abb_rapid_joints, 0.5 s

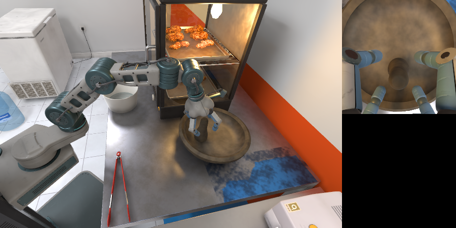R joints 15 47 41 51 -12 70 134, 513 -530 127, 21 -25 -95, -97 5 -23, 85, tips 0 -53 157, 50 0 157, 0 51 157, -52 0 157. Torso joints 517. Camera -7 -674 670, 62 37 -69, 54 -84 4
MoveAbsJ [15.1,47.3,40.5,50.7,-11.8,69.7,133.8], vmax, fine, tool0;
g_MoveTo 85.4;
Set_thumb [0.0,-53.1,157.3];
Set_index [50.4,0.0,157.2];
Set_middle [0.0,51.3,157.5];
Set_ring [-51.7,0.0,157.2];
Set_torso [516.6];

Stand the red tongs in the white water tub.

MoveAbsJ [15.9,46.6,39.1,50.6,-13.0,71.2,134.9], vmax, fine, tool0;
g_MoveTo 94.1;
Set_thumb [0.0,-57.2,156.9];
Set_index [56.6,0.0,157.3];
Set_middle [0.0,56.7,157.0];
Set_ring [-56.8,0.0,157.7];
